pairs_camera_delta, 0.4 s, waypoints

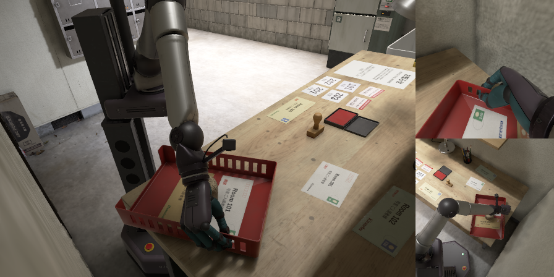R 37 217 585, 53 79 31, -33 52 -78, 0, tips 16 38 124, 21 49 125, 8 49 125, -13 49 122, -27 49 109. Camera 554, -8 -82 -57

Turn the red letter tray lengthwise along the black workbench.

position x=-71 y=-2 z=+13 rotation rx=+2.5 ry=+23.5 rz=+17.0 thumb thumb_x=+5 thumb_y=+40 thumb_z=-25 index index_x=-3 index_y=-23 index_z=-13 middle middle_x=-3 middle_y=-11 middle_z=-7 ring ring_x=+2 ring_y=-8 ring_z=-4 little little_x=+1 little_y=-2 little_z=-1
